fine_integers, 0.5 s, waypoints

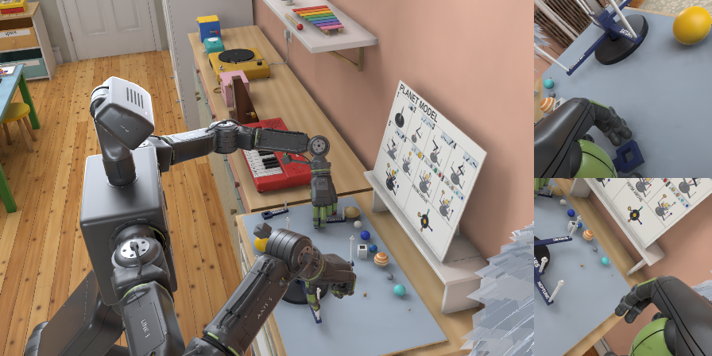R 392 -319 1016, 1 0 -100, 90 43 1, 43, tips 15 18 124, 23 76 126, 6 75 125, -10 40 66, -21 39 59. L 540 195 804, 0 0 -100, 19 98 0, 40, tips 15 -19 125, 24 -74 126, 6 -74 125, -10 -40 66, -21 -39 60. Base. Camera 139 -1040 1802, 17 82 -54, 97 -23 -5
39229,-31868,101631,16794,26512,108,4258,1505,1798,12423,2324,7581,12558,604,7530,12515,-996,4014,6623,-2146,3891,5948,54003,19530,80375,-2998,-31230,-25,4017,1520,-1913,12468,2395,-7428,12559,570,-7433,12536,-1017,-4010,6637,-2091,-3905,5995,0,0,0

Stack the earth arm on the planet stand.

39247,-31856,101626,16797,26518,105,4265,1475,1721,12423,2322,7586,12556,601,7532,12524,-998,4014,6627,-2092,3906,5893,54002,19579,80382,-2862,-31233,-31,2329,1513,-2772,12492,2399,-6359,12567,658,-6542,12542,-1021,-4009,6637,-2059,-3909,6009,-2,-5,-1
